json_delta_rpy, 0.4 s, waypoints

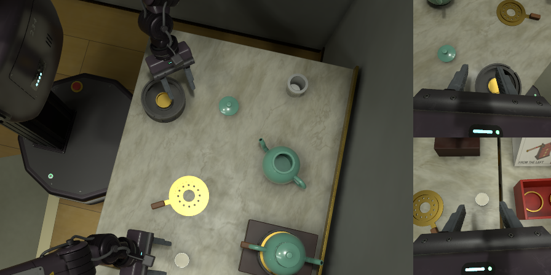R 470 -354 104, 60 1 -80, 7 -100 4, 64. L 413 81 127, 37 -47 -80, -79 -62 0, 52. Base. Camera 559 -279 1393, -4 19 -98, 97 22 1

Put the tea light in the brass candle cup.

{"right": {"position": {"x": 15.4, "y": 0.8, "z": -41.8}, "rotation": {"roll": 2.2, "pitch": 0.3, "yaw": -3.6}}, "left": {"position": {"x": 87.3, "y": 20.9, "z": 48.0}, "rotation": {"roll": -1.0, "pitch": -0.8, "yaw": 7.1}}, "base": {"forward": -0.3, "left": 0.8, "turn_left": 0.0}}
